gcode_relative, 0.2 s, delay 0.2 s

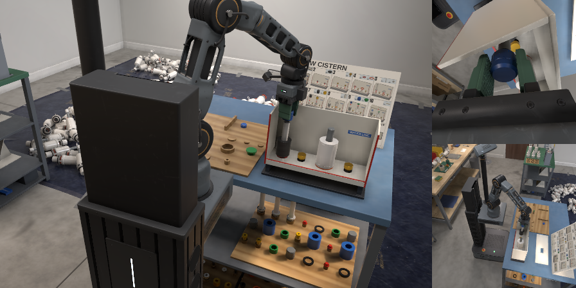R 388 -209 214, 0 0 -100, 96 -29 0, 33. Base. Camera -730 -365 701, 83 29 -48, 35 -94 3

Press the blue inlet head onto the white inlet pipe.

G91 G1 X-0.3 Y0.5 Z-4.1 A-0.2 B-0.1 C0.0 S22.2
